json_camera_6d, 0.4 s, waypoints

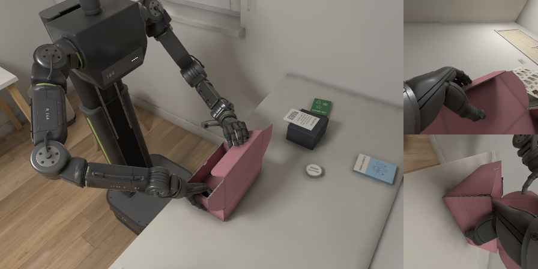R 14 234 958, 48 84 24, 66 -53 54, 4, tips 11 32 103, 20 48 104, 3 49 104, -10 49 101, -23 48 92. L 103 39 921, 18 91 -38, -8 40 91, 65, tips 13 -1 104, 17 -77 105, 3 -82 104, -10 -84 101, -23 -80 90. Base. Camera 1665, -9 -70 -71
{"right": {"position": [0.014, 0.234, 0.958], "rotation": [-0.581, 0.104, 0.807, 0.656, -0.528, 0.540], "gripper": 0.004, "thumb": [0.011, 0.032, 0.103], "index": [0.020, 0.048, 0.104], "middle": [0.003, 0.049, 0.104], "ring": [-0.010, 0.049, 0.101], "little": [-0.023, 0.048, 0.092]}, "left": {"position": [0.103, 0.039, 0.921], "rotation": [-0.980, 0.139, -0.144, -0.078, 0.400, 0.913], "gripper": 0.065, "thumb": [0.013, -0.001, 0.104], "index": [0.017, -0.077, 0.105], "middle": [0.003, -0.082, 0.104], "ring": [-0.010, -0.084, 0.101], "little": [-0.023, -0.080, 0.090]}, "base": [0.000, 0.000, 0.000]}

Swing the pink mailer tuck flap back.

{"right": {"position": [0.013, 0.238, 0.959], "rotation": [-0.583, 0.106, 0.805, 0.652, -0.529, 0.542], "gripper": 0.000, "thumb": [0.011, 0.033, 0.103], "index": [0.019, 0.047, 0.104], "middle": [0.003, 0.049, 0.104], "ring": [-0.010, 0.048, 0.100], "little": [-0.022, 0.048, 0.092]}, "left": {"position": [0.052, -0.006, 0.957], "rotation": [-0.977, 0.146, -0.156, -0.110, 0.286, 0.952], "gripper": 0.078, "thumb": [0.013, 0.006, 0.104], "index": [0.017, -0.085, 0.105], "middle": [0.003, -0.086, 0.105], "ring": [-0.011, -0.083, 0.104], "little": [-0.024, -0.086, 0.086]}, "base": [0.000, 0.000, 0.000]}
